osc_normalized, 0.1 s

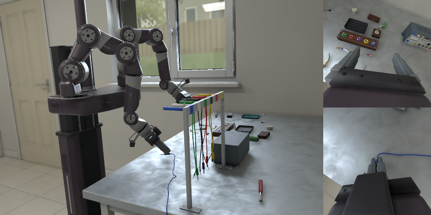R 362 24 832, 53 40 -75, 60 -80 1, 7. L 354 397 960, 79 8 -61, 13 -99 3, 94. Base. Camera 958 -1003 1243, -50 85 -18, 86 50 -6

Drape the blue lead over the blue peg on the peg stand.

[-0.006, 0.065, -0.017, -0.005, -0.003, 0.021, 1.00, 0.000, 0.000, 0.000, 0.000, 0.000, 0.000, -1.00, 0.000, 0.000, 0.000]
